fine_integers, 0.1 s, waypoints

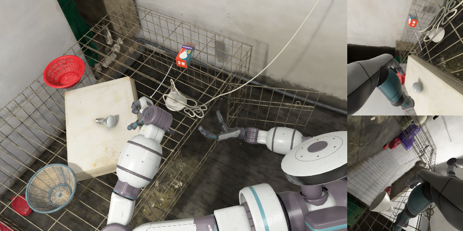R 836 212 420, 78 52 36, -55 83 0, 119, tips 21 -14 152, 30 130 153, 5 130 155. L 714 581 806, 19 71 -68, -97 26 0, 57, tips 21 -5 154, 21 -111 155, 9 -54 93. Camera -93 420 1975, 55 -1 -84, -18 -98 -11
83647,21215,41978,-3500,11711,5133,11900,2110,-1377,15161,2961,13004,15342,539,13004,15496,71359,58136,80569,-14698,19098,6419,5708,2088,-480,15369,2104,-11063,15516,852,-5394,9252

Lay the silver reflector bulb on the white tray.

done
